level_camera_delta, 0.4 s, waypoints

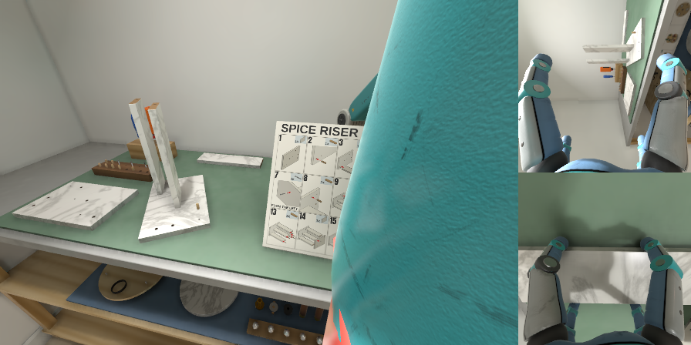R 294 377 623, 0 100 1, -83 1 -56, 124, tips 0 -70 123, 69 0 123, 0 67 123, -66 0 123. L -326 216 23, 2 -1 100, 69 72 -1, 126, tips 0 86 115, 86 0 115, 0 -86 115, -86 0 115. Base. Head -59 30. Camera 399, 0 50 87, 100 0 0

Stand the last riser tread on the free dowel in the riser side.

R501497499500500500477t500555496i422500480m500424479r575500478 L500500500500500500499t500500500i500500500m500499500r500500499 B500500500
